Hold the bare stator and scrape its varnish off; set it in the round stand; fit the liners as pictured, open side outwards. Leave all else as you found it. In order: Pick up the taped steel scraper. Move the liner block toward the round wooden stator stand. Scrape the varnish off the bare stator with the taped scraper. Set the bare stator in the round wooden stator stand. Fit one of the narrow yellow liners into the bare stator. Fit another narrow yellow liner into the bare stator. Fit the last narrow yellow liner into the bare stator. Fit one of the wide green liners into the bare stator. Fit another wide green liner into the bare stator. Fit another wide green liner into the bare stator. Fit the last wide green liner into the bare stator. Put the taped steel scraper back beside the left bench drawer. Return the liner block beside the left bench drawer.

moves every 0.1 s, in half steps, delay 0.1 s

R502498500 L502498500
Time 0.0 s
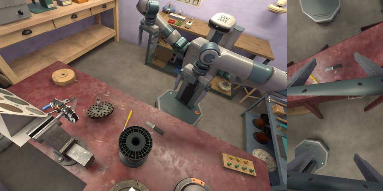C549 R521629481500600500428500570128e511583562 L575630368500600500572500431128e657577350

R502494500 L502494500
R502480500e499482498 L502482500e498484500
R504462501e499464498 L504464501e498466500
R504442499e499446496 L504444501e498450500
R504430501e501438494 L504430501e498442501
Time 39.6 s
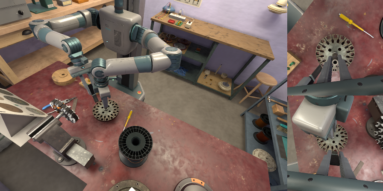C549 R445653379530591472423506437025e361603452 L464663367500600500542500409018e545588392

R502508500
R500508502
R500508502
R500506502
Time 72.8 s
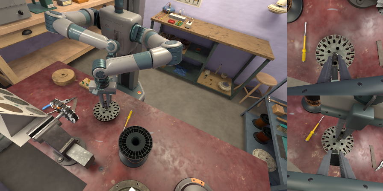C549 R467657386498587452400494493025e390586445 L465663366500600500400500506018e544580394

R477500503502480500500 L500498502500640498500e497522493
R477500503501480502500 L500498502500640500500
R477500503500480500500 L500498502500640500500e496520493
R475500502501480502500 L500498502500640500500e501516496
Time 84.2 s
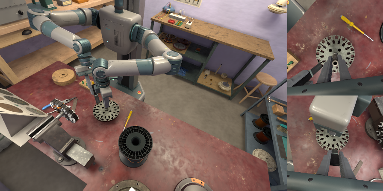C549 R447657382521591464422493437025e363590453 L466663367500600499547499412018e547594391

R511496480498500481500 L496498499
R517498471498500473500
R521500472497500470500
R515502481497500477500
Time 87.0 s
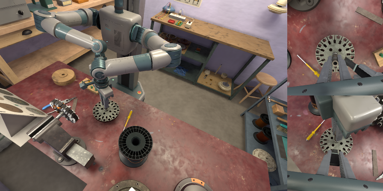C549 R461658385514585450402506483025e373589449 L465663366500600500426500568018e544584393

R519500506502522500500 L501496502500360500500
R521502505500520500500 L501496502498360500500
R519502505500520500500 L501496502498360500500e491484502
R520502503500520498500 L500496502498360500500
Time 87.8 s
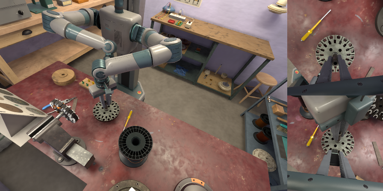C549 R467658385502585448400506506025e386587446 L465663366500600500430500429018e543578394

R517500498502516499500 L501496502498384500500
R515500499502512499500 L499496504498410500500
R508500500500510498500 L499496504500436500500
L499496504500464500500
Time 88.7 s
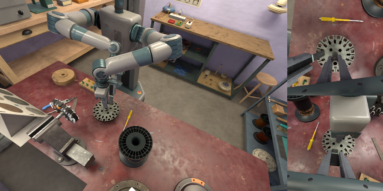C549 R470658385496586449402506517025e393586444 L466663366500600500493500400018e543574395

R506476526
R504468552
R496468577502500500500
R463470588508500500500
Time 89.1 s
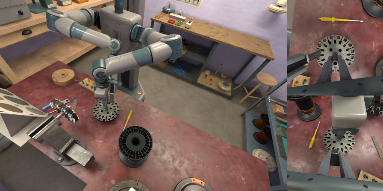C549 R471655389497586449402507517025e392584445 L466663366500600500494500400018e542574395

R426474589515500499500
R390474585521502499500 L500496502500510500500
R372474581523502499500 L498496501500524500500e495506497
R366474580525502500500 L498496501500552500500
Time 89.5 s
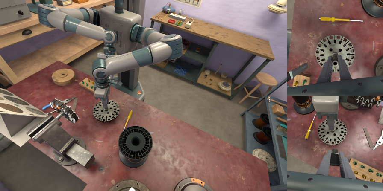C549 R460651402498589455402506517025e382580449 L466663366500600500492500400018e542574395

R367476578525502500500 L500496500500580500500
R365476577525502500500 L500496502500608500500e500522492
R365476577523502499500 L498496501500626500500e500522492
R365474577523502499500 L498496501500638500500
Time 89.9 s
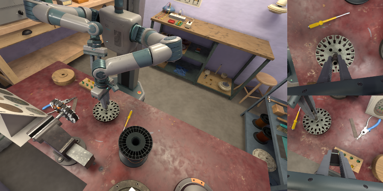C549 R440647414498594466402504519025e362578457 L466663366500600500450500413018e543576395

R364474579525502500500e383498586 L498496501500642500500e498526489
R364474579525500500500e388500591 L498496501500644500500e498526491
R364474579525500500500e393504596 L497496503500644500500e498524491
R366474582523500499500e399508600 L497496503500644500500e496522493
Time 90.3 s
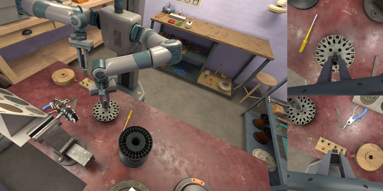C549 R419644426498598478402503520025e343578470 L465663365500600500404500473018e544579394

R366476582523502499500e405514601 L497496503500644500500
R369476585523502499500e412514603 L497496503500644500500
R371478587525502500500e418514606 L497496503500642500500
R372478589523504499500e425514610 L497496505500634500500
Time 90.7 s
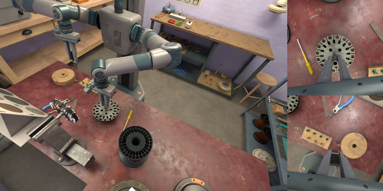C549 R398640438499599490402501521025e328579486 L465663366500600500413500549018e544583393

R372478589519506498500e430516617 L497496505500620500500
R374480592513510499500e432520626 L499496504500592500500
R383482588506512499500e439520628 L501496504500564500500
R415486566 L501496502500536500500
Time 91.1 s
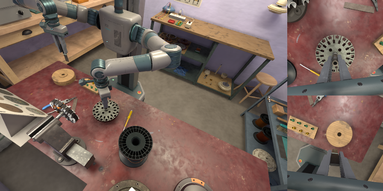C549 R378637451500600499403500524025e316581504 L464663366500600500459500591018e545585393

R452492540 L500496502500518500500
hold
hold
hold
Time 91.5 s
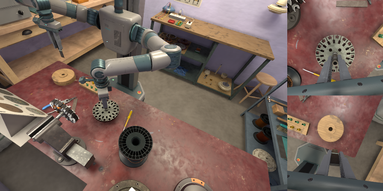C549 R370636458500600500404500527025e311583517 L464663366500600500469500595018e545586392

L501496502
R494496507500502500500
R465492529500506500500 L499490504
R430486555500510500500 L497482505
R401484582500514500500 L489470510
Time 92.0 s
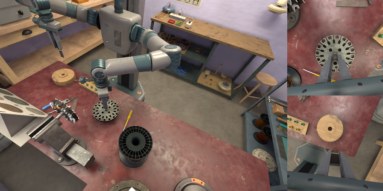C549 R369636459500600500404500528025e310583518 L464663366500600500469500595018e545586392

R389484597500516500500e470530639 L484456515
R386484603502518500500e477530641 L477442521
R388486603501518502500e484534640 L469438526
R392488600501516502500e492536630 L459448536
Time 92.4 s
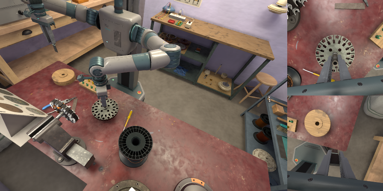C549 R353634471500600499407501536025e305588539 L462660367500600500469500595018e544584393

R401490592501514502500 L447460543
R419490576502512500500 L434468552e442476495
R439492558502510500500 L424476562e430476494
R463494536 L416478571e421476494
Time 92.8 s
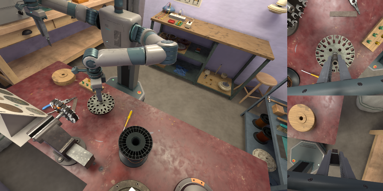C549 R337632486500600500410500543025e304593559 L455655373500600500469500595018e538580392

L411482574e415476497
L410482576e410478498
L410482576e405480501
L410480576e404480504
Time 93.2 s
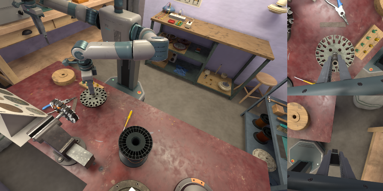C549 R332632490500600501411500545025e305595564 L441653384500600500469500595018e525576392

L409480575e402480508
L409480575e401480512
L411480574e400482514
L413482572e404486517
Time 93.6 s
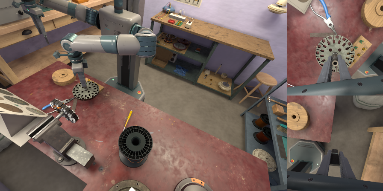C549 R332632490500600501411500546025e305595564 L426652395500600500469500595018e511573392

L418482569e405488519
L425482565e413490521
R503496503 L433482556e421490521
L444484548e434492519
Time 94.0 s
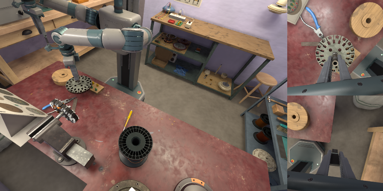C549 R332632490500600501411500546025e305595564 L412651406500600500469500595018e496571395

L454484541e444494518
L466486531e456498514
L476486523e466496513
Le478498507
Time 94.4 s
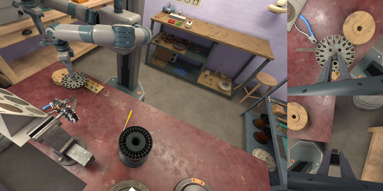C549 R332632490500600501411500546025e305595564 L404651413500600500469500595018e487570398

hold
hold
hold
hold
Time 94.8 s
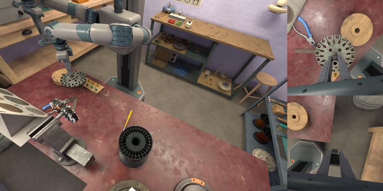C549 R332632490500600501411500546025e305595564 L402651414500600500469500595018e485570398

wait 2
R506496501 L503486503
R508496502
hold
R506496501
hold
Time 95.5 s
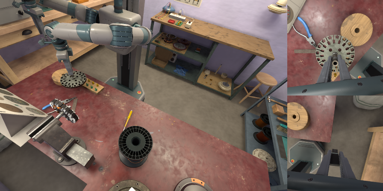C549 R332632490500600501411500546025e305595564 L402650415500600500469500595018e485570398

hold
L501486504500502500500
L499486506500506500500
L494486509500510500500
L489488512500514500500
L484488515500518500500
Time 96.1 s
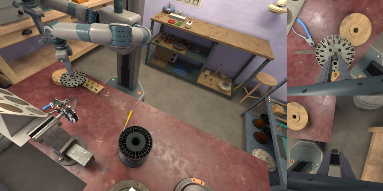C549 R332632490500600501411500546025e305595564 L401650415500600500473500596018e484570398

L479488518500524500500
L477488521500528500500
L471488526500532500500
L467488529500538502500e460508513
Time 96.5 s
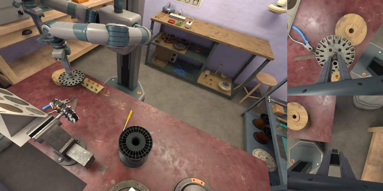C549 R332632490500600501411500546025e305595564 L398650418501600500485500599018e481571399

L462486532500542502500e455508516
L457488535500548502500e448510519
L454488539500550500500e444514522
L451488542500554500500e441516523
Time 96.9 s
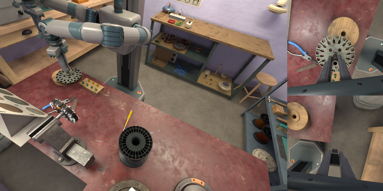C549 R332632490500600501411500546025e305595564 L391650423500600500509500600018e474573401

L449486542500554500500e441516525
L452486540500554500500e445514526
L456488539500550502500e445514526
L459488536500546502500e453512524
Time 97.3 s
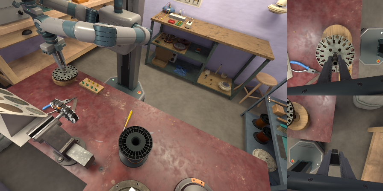C549 R332632490500600501411500546025e305595564 L383650429501600500538500593018e465575405

L464488531500542500500e455512524
L469486528500536500500e460510523
L474488525500532500500e464510520
L477492521500526502500e471506518
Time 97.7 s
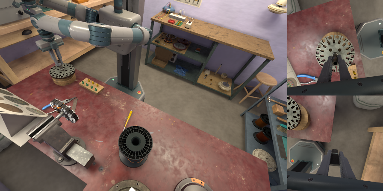C549 R332632490500600501411500546025e305595563 L377650433501600500558500581018e459578408

L484496517500522502500e476510513
L489504510e479512510
L496512507e487516503
L501514504500502500500e489514502
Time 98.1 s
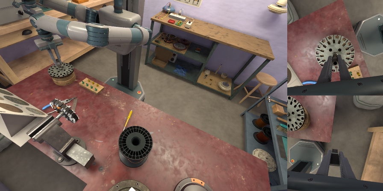C549 R332632490500600501411500546025e305595563 L373652436500600500567500574018e455579410

L503512503e492514500
L504504501e493506503
L504496501e496506501
Le495500503
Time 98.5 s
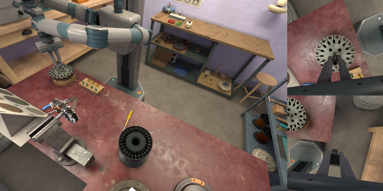C549 R332632490500600501411500546025e305595563 L373656436500600500567500574018e454581410

hold
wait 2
L504492501
L504496501
L504500501
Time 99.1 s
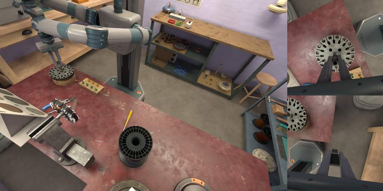C549 R332632490500600501411500546025e305595563 L373656436500600500567500574018e454582410

L504500501
L503500503
L503500503
L503500503
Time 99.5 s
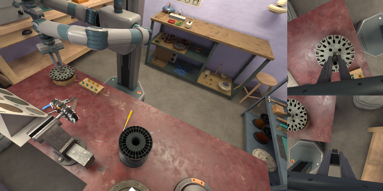C549 R332632490500600501411500546025e305595563 L373658436500600500567500574018e454583409

L504500501
L504500501
L504502501
hold
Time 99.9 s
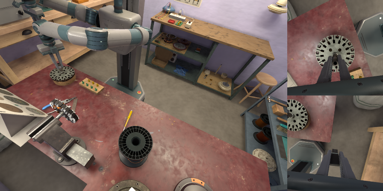C549 R332632490500600501411500546025e305595563 L373659436500600500567500574018e454584409

hold
L502488500
hold
hold
hold
